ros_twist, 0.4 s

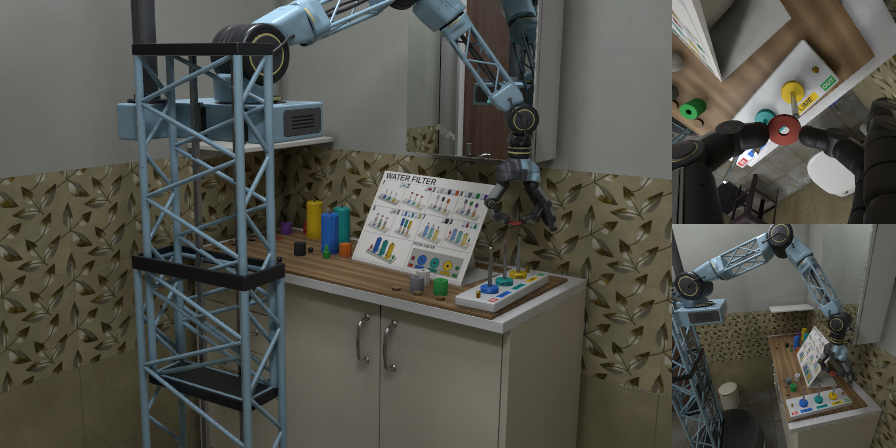R 683 -390 1052, -1 1 -100, 61 -79 -2, 29, tips 0 -27 158, 30 102 174, 0 25 160, -30 95 176. Base. Camera -1349 -1188 1493, 81 55 -20, 56 -83 0

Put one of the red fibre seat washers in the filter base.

twist: {linear: {x: 0.017, y: -0.026, z: -0.036}, angular: {x: -0.01, y: 0.00, z: -0.07}}
gripper: {position: 0.015}
thumb: {thumb_x: 0.000, thumb_y: 0.000, thumb_z: 0.000}
index: {index_x: 0.000, index_y: 0.000, index_z: 0.000}
middle: {middle_x: 0.000, middle_y: 0.000, middle_z: 0.000}
ring: {ring_x: 0.000, ring_y: 0.000, ring_z: 0.000}
cmd_vel: {linear: {x: 0.000, y: 0.000}, angular: {z: 0.000}}
